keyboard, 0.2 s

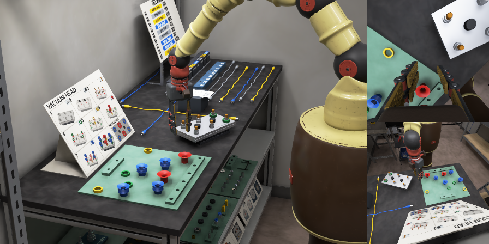R -16 899 2025, 1 100 0, 94 -1 34, 45. Camera 1006, 0 40 92, 100 1 0

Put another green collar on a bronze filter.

> a34 f5 s35 q5
